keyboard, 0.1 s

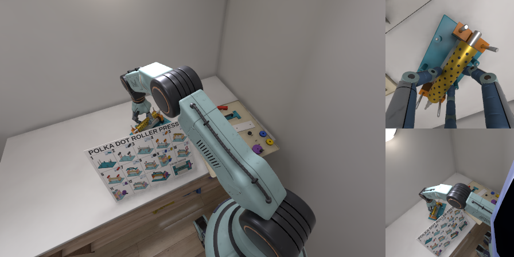R -256 641 517, -2 100 -3, -82 0 57, 45, tips 0 -26 146, 27 20 150, -26 19 149. Base. Head -26 54. Camera 732, 0 81 58, 100 0 0

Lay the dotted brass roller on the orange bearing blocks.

> f2 x15 thumb 0 -5 2
